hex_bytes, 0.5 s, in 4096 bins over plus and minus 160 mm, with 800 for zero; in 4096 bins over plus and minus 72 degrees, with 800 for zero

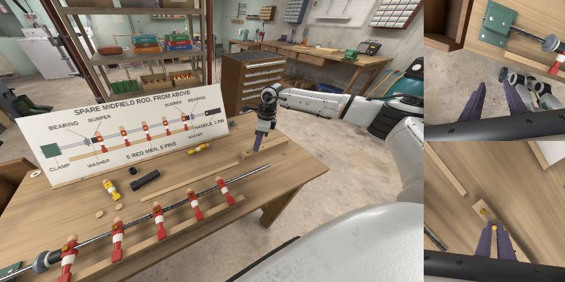R 208 463 475, 0 100 0, 34 0 94, 12. L -450 387 -106, 10 99 -9, 61 1 80, 42. Base. Head -25 42. Camera 1352, 0 67 74, 100 0 0

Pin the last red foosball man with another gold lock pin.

8AF62D5497F77F9708FFF800800800800800800AC3800800800800800
